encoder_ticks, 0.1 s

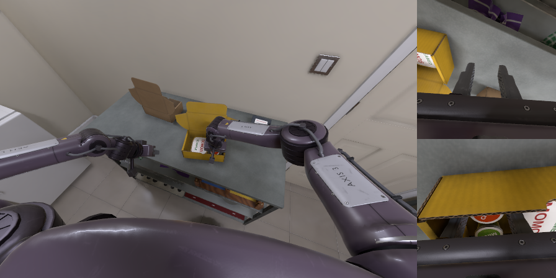R joints 77 -4 -115 57 -55 -12 152, 555 46 27, 27 1 -96, -4 100 0, 58. L joints 66 90 -95 122 -35 -23 116, 436 341 129, 48 -8 -87, -8 99 -13, 36. Torso joints 859. Base. Head 9 53. Camera 129 15 711, 59 10 -80, 16 -99 0
2925,1998,735,2696,1420,1907,3775,58,2797,3068,968,3439,1650,1787,3365,36,859,0,0,2048,2154,2649

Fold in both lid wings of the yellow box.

2953,2020,759,2744,1389,1900,3790,65,2803,3067,978,3430,1643,1816,3330,36,859,0,0,2048,2154,2649
